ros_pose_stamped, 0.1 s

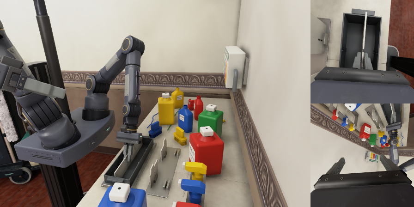R 350 -401 467, 61 62 -49, -78 58 -23, 110. L 353 -85 50, 0 -42 -91, -100 0 0, 9. Base. Camera 707 -747 593, -28 89 -35, 96 28 -4
right_pose: {position: {x: 0.3503, y: -0.4011, z: 0.4670}, orientation: {x: -0.439, y: 0.742, z: 0.131, w: 0.489}}
right_gripper: {position: 0.1100}
left_pose: {position: {x: 0.3525, y: -0.0851, z: 0.0505}, orientation: {x: 0.690, y: -0.690, z: 0.152, w: 0.155}}
left_gripper: {position: 0.0089}
base: {forward: 0.0000, left: 0.0000, turn_left: 0.000}

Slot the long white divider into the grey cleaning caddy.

right_pose: {position: {x: 0.3504, y: -0.4010, z: 0.4670}, orientation: {x: -0.439, y: 0.742, z: 0.131, w: 0.489}}
left_pose: {position: {x: 0.3525, y: -0.0853, z: 0.0501}, orientation: {x: 0.690, y: -0.690, z: 0.153, w: 0.156}}
left_gripper: {position: 0.0208}
base: {forward: -0.0002, left: 0.0000, turn_left: 0.000}
